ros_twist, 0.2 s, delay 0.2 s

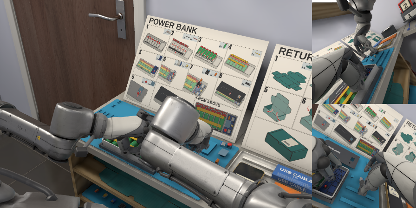R 620 -144 42, 6 13 -99, 100 1 6, 17, tips 16 27 123, 17 74 123, 7 47 80, -11 43 71. L 576 -60 29, 38 -34 -86, -64 58 -51, 0, tips 23 -48 86, 18 -53 135, 6 -47 80, -11 -43 72. Base. Camera 65 -489 604, 66 53 -53, 63 -78 0

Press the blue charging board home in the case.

right_twist: {linear: {x: 0.001, y: 0.000, z: -0.002}, angular: {x: 0.00, y: 0.00, z: 0.00}}
right_gripper: {position: 0.017}
right_thumb: {thumb_x: 0.000, thumb_y: 0.000, thumb_z: 0.000}
right_index: {index_x: 0.000, index_y: 0.000, index_z: 0.000}
right_middle: {middle_x: 0.000, middle_y: 0.000, middle_z: 0.000}
right_ring: {ring_x: 0.000, ring_y: 0.000, ring_z: 0.000}
left_twist: {linear: {x: 0.008, y: -0.004, z: 0.040}, angular: {x: 0.00, y: 0.00, z: 0.00}}
left_gripper: {position: 0.000}
left_thumb: {thumb_x: 0.000, thumb_y: 0.000, thumb_z: 0.000}
left_index: {index_x: 0.001, index_y: 0.014, index_z: -0.007}
left_middle: {middle_x: 0.000, middle_y: 0.000, middle_z: 0.000}
left_ring: {ring_x: 0.000, ring_y: 0.000, ring_z: 0.000}
cmd_vel: {linear: {x: 0.000, y: 0.000}, angular: {z: 0.00}}
